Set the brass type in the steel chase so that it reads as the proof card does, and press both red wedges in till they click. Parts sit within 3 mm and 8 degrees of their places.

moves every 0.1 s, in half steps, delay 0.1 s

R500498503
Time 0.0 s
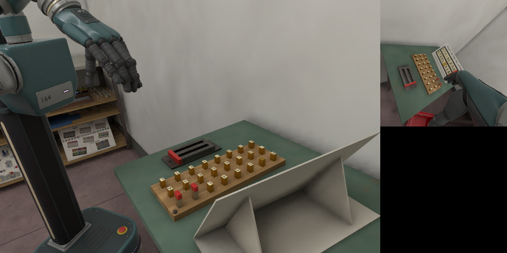C526 R460533367499600501590501457096t515488623i521606624m504606625r487607622l472604602e380518327

Rm500498500
Ri498500500m500481499r500489501l500498501
R497500503i496500500m500456485r500458494l502476507
Ri495500500m502446462r502437467l506446496
Rm502461457r503451448l507440468
Ri498500500m502484471l505464455
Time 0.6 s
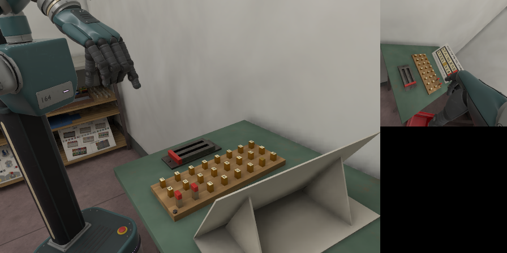C526 R460533367499600501590501457076t515488623i516605624m505552598r489548601l476560605e380518327

Rl501491466
Rm500499494l500501485
Ri500499500m500500495r500501495l500501494
R503502500500504500500t500506501i500494501
R508506494500508500500t500511501i500489501
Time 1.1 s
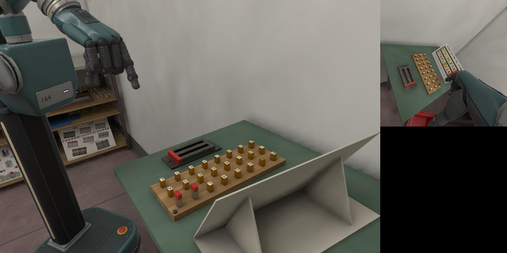C526 R460533367499600501590501457071t515488623i515605624m506543576r490539569l479539561e380518327

R517514486500518500500t500512501i500486501
R526520476499528499500t500513500i500486500
R532528470499534499500t500512500i500487500
R532530470500536500500t500513500i500487500
R531532471500536500500t500513500i500488500
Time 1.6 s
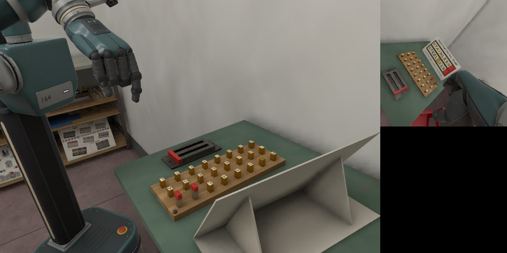C526 R466538360500600501578501438040t515508624i515582625m506544574r490540566l479539559e384519328

R532532473499536499500t500511500i500488500
R529536473499536499500t500509500i500489500
R526540476499536499500t500509500i500496500
R524544478497536500500t500509500i500496500e526508511
R522546483500536500500t501507499i501490498m500500499r500500499l500500499e529504514
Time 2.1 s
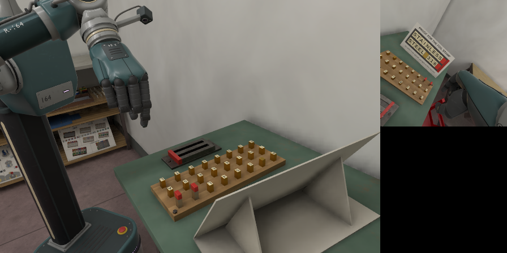C526 R474548352500600501554500416016t515524625i516568625m506543574r490540566l479539559e391522331

R515542487500532500500t500501500i500498500m500500501r499500500l501500500e520496511
R507536493500526500500t500505499i500496499m500500501r500500499e514496508
R501522499499516499500t501516496i502488496m500500498r500501498l500500498
R500512503t500503499i500498499m500500499r500501500l500500501
Rt499494501i498507502m500500501r500500501l500500501
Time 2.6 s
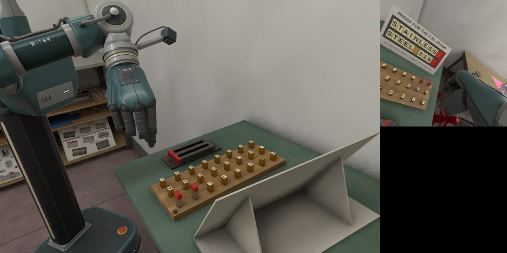C526 R477558349500600500533500406000t516538622i517555623m506543573r490540565l479539558e396521333

Ri498510503
Rm500500501
hold
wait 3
R496498504
hold
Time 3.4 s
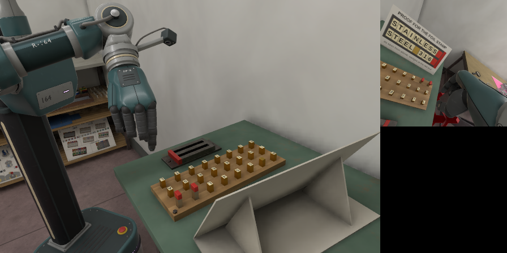C526 R477558350500600500533500406011t515528624i515564625m506543575r490540566l479539560e396522333

R499498504
hold
hold
B500500502
B500500512
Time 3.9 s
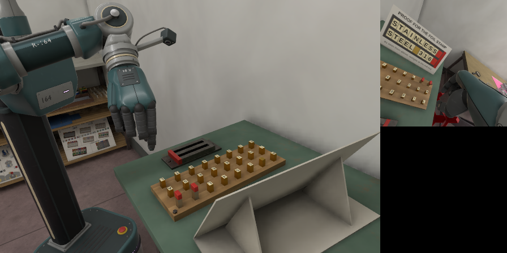C526 R477558350500600500533500406011t515528624i515564625m506543575r490540566l479539560e396522333

B500500530
B500500548
B500500557
B500500556
B500500546
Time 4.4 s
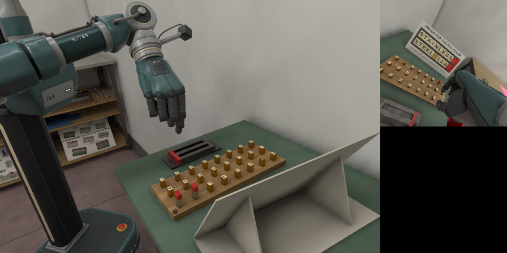C526 R488558365500600500545500411011t515528624i515564625m506543575r490540566l479539560e410522338

B500500529
hold
hold
hold
hold
